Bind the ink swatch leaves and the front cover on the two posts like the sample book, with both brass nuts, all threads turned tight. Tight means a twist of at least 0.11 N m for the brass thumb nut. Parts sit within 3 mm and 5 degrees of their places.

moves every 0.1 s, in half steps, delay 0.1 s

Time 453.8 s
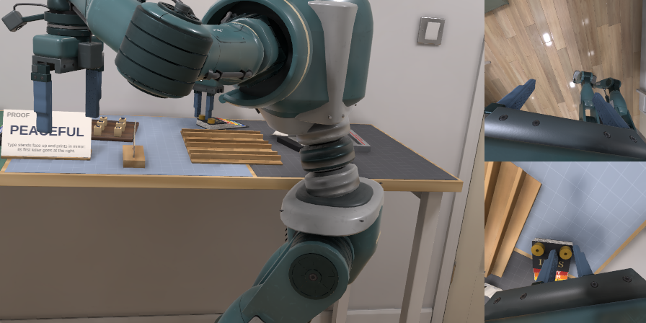C517 R480605709500600500408500538031e544539672 L441559475501600500534500594110e482520414

R500500500500392500500
R500498500500392500500
R500498500498390501500
R500500500498398501469
R498500501500438500500
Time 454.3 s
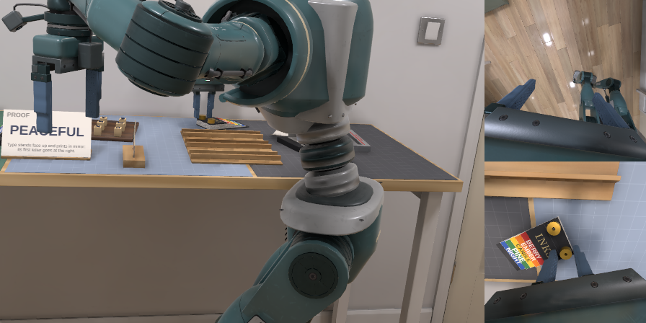C517 R480604709500600500420500440031e544539672 L441559475501600500534500594110e482520414

R498500501500478500500
R500500500500496500500
hold
hold
R500502500500546500500
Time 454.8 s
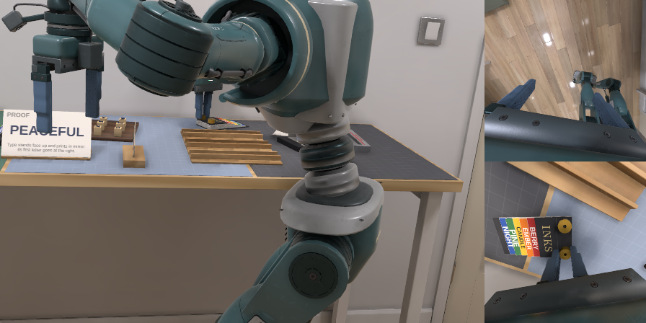C517 R480604709500600500432500426021e544539672 L441559475501600500534500594110e482520414

R500504500500592500500
R500504500500606500500
R500504500502608499500
R498504501502608499500e498496501
R499504503500608500500
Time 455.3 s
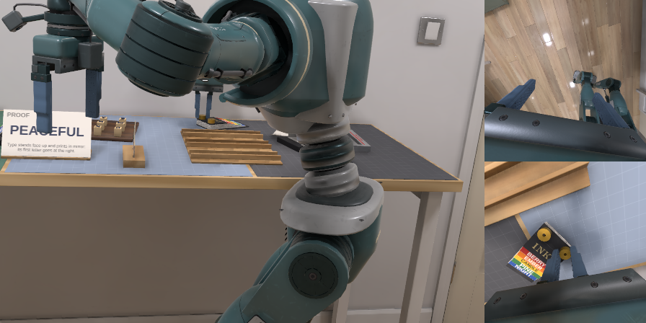C517 R480604709500600500401500513021e544539672 L441559475501600500534500594110e482520414

R499504503500608500500
R501504502499608498500
R501504502499608498500
R501504502500604500500
R501504502502578499500
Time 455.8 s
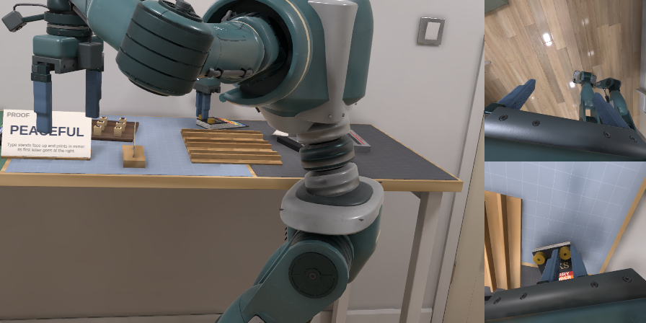C517 R479605709500600500459500591021e544539672 L441559475501600500534500594110e482520414

R501504502500550500500
R501504502500538500500
R501504502499536498500
R501504502499534498500
R503504501500540500500
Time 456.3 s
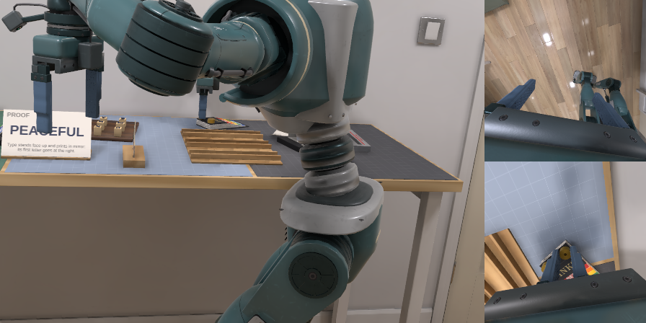C517 R479605709500600500498500600021e543540672 L441559475501600500534500594110e482520414

R503506501500566500500
R503504501499592498500
R503504501499606498500
R503506501499600498500
R503506501500562500500
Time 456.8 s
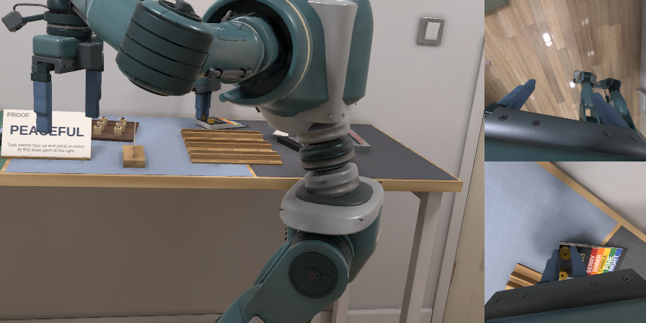C517 R479605709500600500572500570021e544540672 L441559475501600500534500594110e482520414

R503504501500522500500
hold
hold
hold
R503504501499498498510
hold
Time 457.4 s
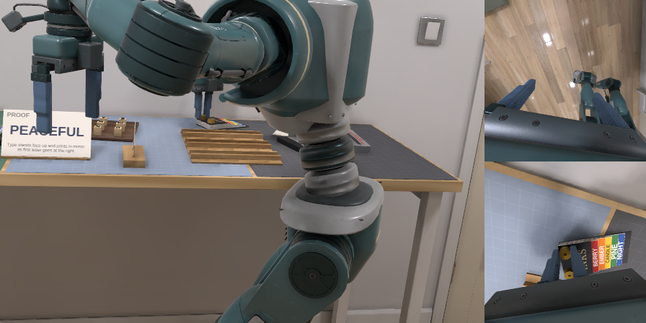C517 R480605709500600500578500562021e544540672 L441559475501600500534500594110e482520414

hold
hold
R500500500501492502500
R500500500501456502500
R500500500500416500500
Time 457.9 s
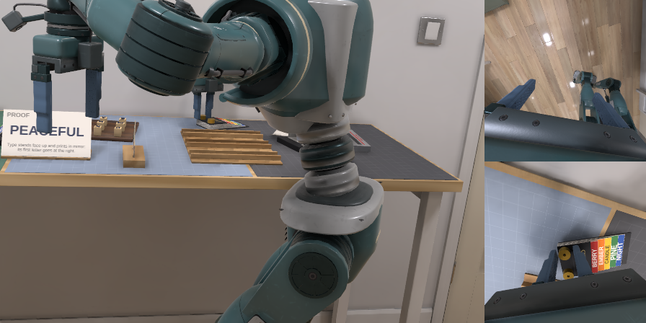C517 R480605710500600500573500568031e544540672 L441559475501600500534500594110e482520414

R499500498500398500500
R499498498500394500500e501492502
R502498499500394500500
R500498500500394500500
R500500500500394500500
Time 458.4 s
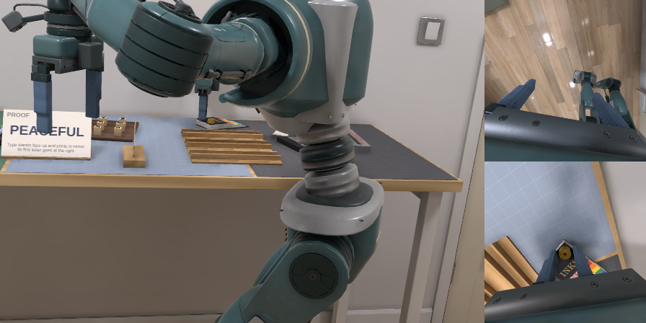C517 R480605709500600500486500599031e544539672 L441559475501600500534500594110e482520414

R500500500498394501500
R500498500498394501500
R500498500500394500500
R500498500500394500500
R500500500500394500500
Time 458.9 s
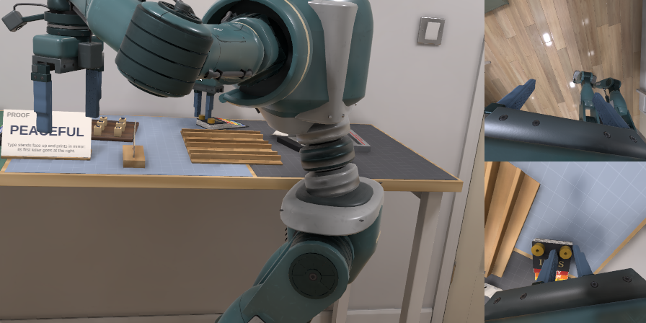C517 R480605709500600500409500540031e544539672 L441559475501600500534500594110e482520414

R500500500500392500500
R500500500500400500470
R500498500500440500500
R500500500500480500500
R500500500
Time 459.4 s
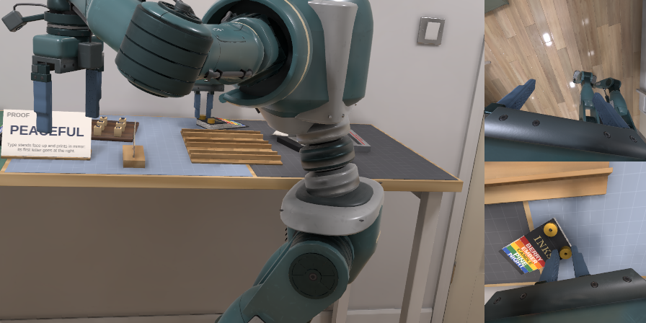C517 R480604709500600500407500464021e544539672 L441559475501600500534500594110e482520414

R500500500500500500500
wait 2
R500502500500522500500
R500508500500558500500
R500514500500582500500
R500516500500592500500
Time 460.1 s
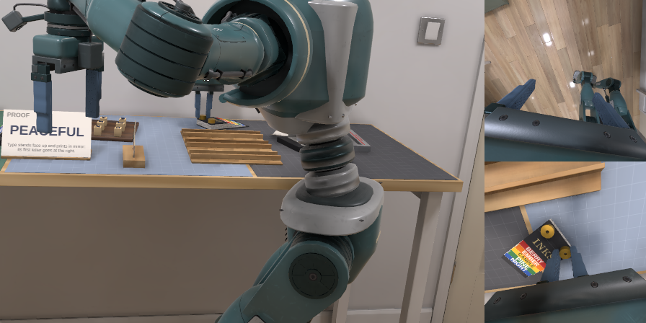C517 R480604709500600500400500492021e544539672 L441559475501600500534499594110e482520414

R500516500500588500500
R500516500500576500500
R500516500499566498500
R502514499499556498500
R502514499500548500500
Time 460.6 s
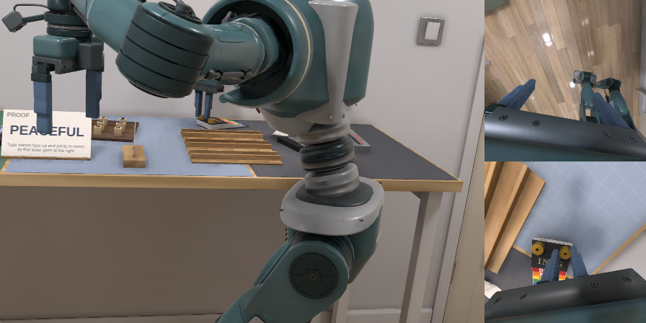C517 R480604709500600500420500560021e544540672 L441559475501600500534499594110e482520414

R500514500500540500500
R500514500499536498500
R500514500499534498500
R500514500500530500500
R500514500500522500500
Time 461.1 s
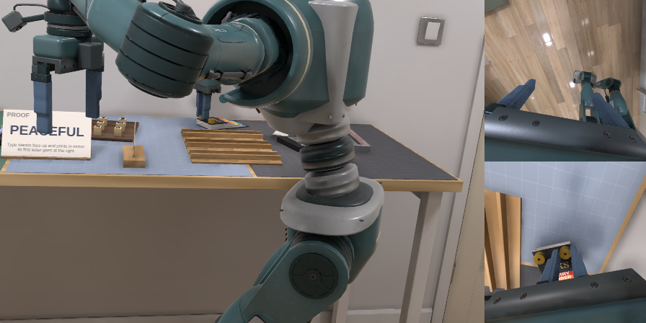C517 R480605709500600501447500585021e544540672 L441559475501600500534499594110e482520414

R502514499498514501500
R502514499497512499500
R502514499499512498500
R500514500499510498500
R502514499499510498500
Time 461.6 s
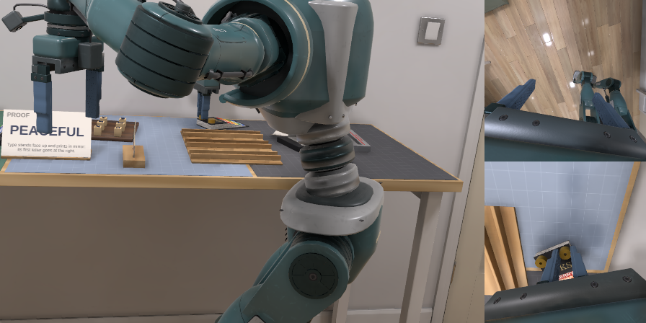C517 R480605709500600500458499591021e544540672 L441559475501600500534499594110e482520414

R502514499500512500500
R502514499500512500500
R502514499499510498500
R502514499499510498500
R502514499499512498500
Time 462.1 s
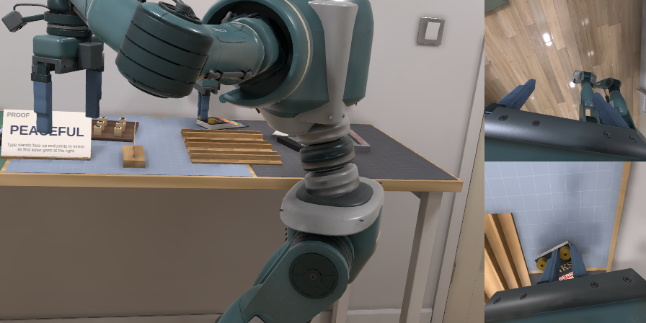C517 R480605709499600501467499594021e544540672 L441559475501600500534499594110e482520414

R502514499499512498500
R501502502500500500500
hold
hold
R500502500
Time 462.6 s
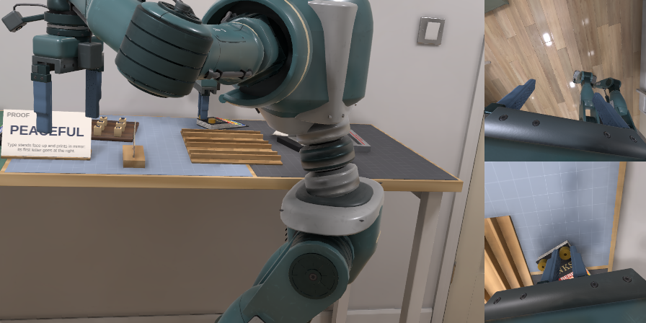C517 R480605709500600501471499596021e544540672 L441559475501600500534500594110e482520414

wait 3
R500500500497498499516
hold
R500500500500500500500
hold
R500498500
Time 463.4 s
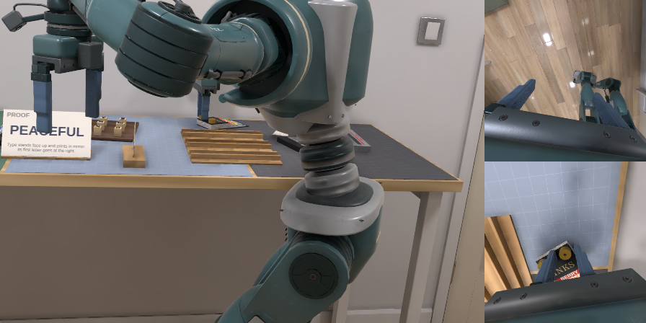C517 R480605709500600500470500595037e544540672 L441559475501600500534500594110e482520414

R499484498
R499464496500500500524
R504442482
R508426459
R509418443
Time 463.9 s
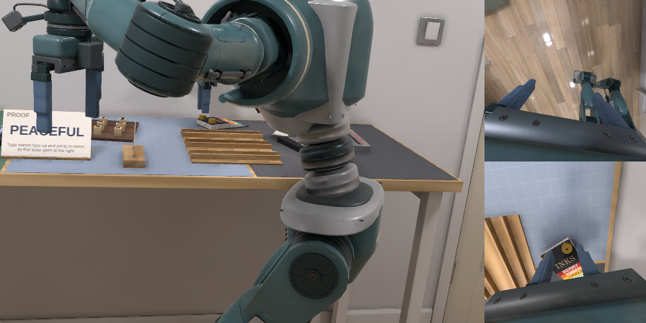C517 R480595706500600500470500595053e548536673 L441559475501600500534500594110e482520414

R510422436
R510436445
R509454460
R505476479
R502492493
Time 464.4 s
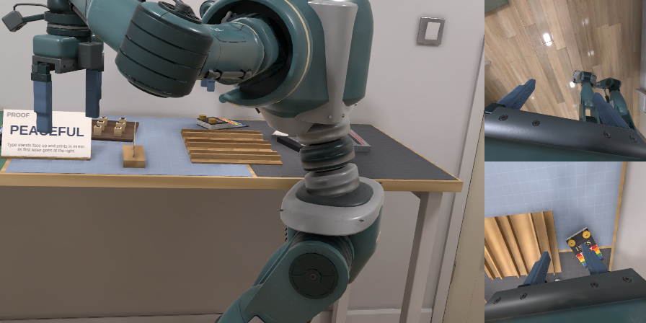C517 R483578693500600501470499595061e555531673 L441559475501600500534500594110e482520414

R499500498
hold
hold
hold
hold
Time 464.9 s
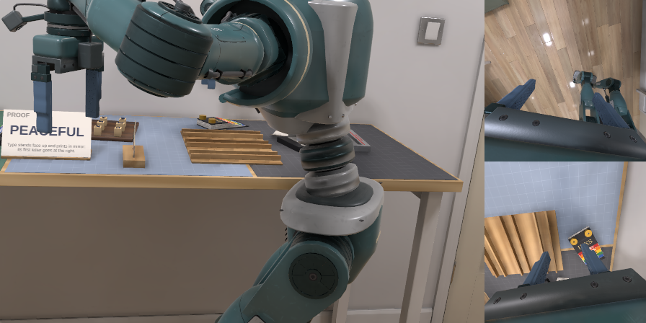C517 R483577692500600500470500595061e555532673 L441559475501600500534500594110e482520414

hold
hold
hold
hold
hold
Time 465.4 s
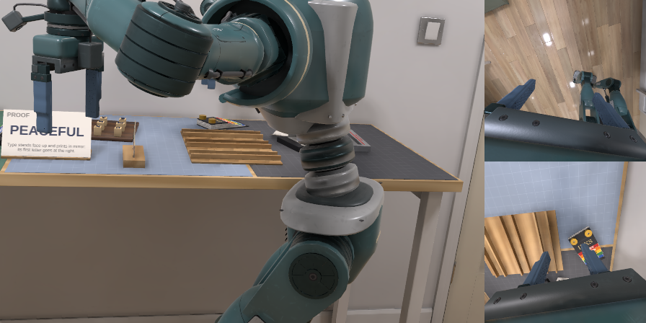C517 R483578692500600500470500595061e555532673 L441559475501600500534500594110e482520414

done
